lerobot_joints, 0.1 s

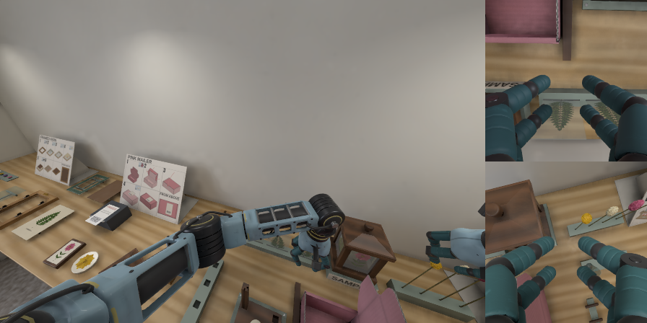R joints 62 73 -50 118 -114 89 -37, 507 -342 1140, 45 -11 -88, -24 -97 0, 23, tips 19 -19 131, 19 20 131, -19 20 131, -19 -20 131. L joints 65 -2 -70 68 -122 98 154, 483 -61 985, 0 1 -100, -2 100 1, 32, tips 19 24 131, 19 -24 131, -19 -24 131, -19 24 131. Torso joints 797. Base. Head 21 30. Camera 139 30 1522, 81 31 -51, 35 -94 0
{"right_j1.pos": 62.2, "right_j2.pos": 73.1, "right_j3.pos": -49.6, "right_j4.pos": 118.4, "right_j5.pos": -113.5, "right_j6.pos": 89.2, "right_j7.pos": -36.9, "right_grip.pos": 21, "right_thumb_x.pos": 19.0, "right_thumb_y.pos": -19.5, "right_thumb_z.pos": 131.0, "right_index_x.pos": 18.6, "right_index_y.pos": 20.2, "right_index_z.pos": 130.9, "right_middle_x.pos": -18.6, "right_middle_y.pos": 20.0, "right_middle_z.pos": 130.8, "right_ring_x.pos": -18.6, "right_ring_y.pos": -19.7, "right_ring_z.pos": 130.9, "left_j1.pos": 65.0, "left_j2.pos": -2.1, "left_j3.pos": -70.0, "left_j4.pos": 67.9, "left_j5.pos": -121.6, "left_j6.pos": 98.3, "left_j7.pos": 154.2, "left_grip.pos": 28, "left_thumb_x.pos": 18.6, "left_thumb_y.pos": 24.0, "left_thumb_z.pos": 131.0, "left_index_x.pos": 18.6, "left_index_y.pos": -23.9, "left_index_z.pos": 130.9, "left_middle_x.pos": -18.6, "left_middle_y.pos": -23.7, "left_middle_z.pos": 130.7, "left_ring_x.pos": -18.6, "left_ring_y.pos": 23.9, "left_ring_z.pos": 130.8, "t1.pos": 796.8, "forward.pos": 0.0, "left.pos": 0.0, "turn_left.pos": 0.0, "pan.pos": 20.7, "tilt.pos": 30.2}

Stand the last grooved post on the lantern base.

{"right_j1.pos": 62.1, "right_j2.pos": 73.2, "right_j3.pos": -49.5, "right_j4.pos": 118.5, "right_j5.pos": -113.5, "right_j6.pos": 89.2, "right_j7.pos": -36.9, "right_grip.pos": 21, "right_thumb_x.pos": 19.0, "right_thumb_y.pos": -19.7, "right_thumb_z.pos": 131.1, "right_index_x.pos": 18.6, "right_index_y.pos": 19.7, "right_index_z.pos": 131.0, "right_middle_x.pos": -18.6, "right_middle_y.pos": 20.3, "right_middle_z.pos": 130.9, "right_ring_x.pos": -18.6, "right_ring_y.pos": -20.0, "right_ring_z.pos": 131.0, "left_j1.pos": 61.0, "left_j2.pos": -2.5, "left_j3.pos": -73.2, "left_j4.pos": 64.0, "left_j5.pos": -124.2, "left_j6.pos": 91.8, "left_j7.pos": 152.5, "left_grip.pos": 28, "left_thumb_x.pos": 18.6, "left_thumb_y.pos": 24.1, "left_thumb_z.pos": 131.0, "left_index_x.pos": 18.6, "left_index_y.pos": -24.2, "left_index_z.pos": 131.0, "left_middle_x.pos": -18.6, "left_middle_y.pos": -24.0, "left_middle_z.pos": 130.8, "left_ring_x.pos": -18.6, "left_ring_y.pos": 24.2, "left_ring_z.pos": 130.9, "t1.pos": 796.8, "forward.pos": -0.1, "left.pos": -0.1, "turn_left.pos": 0.0, "pan.pos": 20.7, "tilt.pos": 30.2}
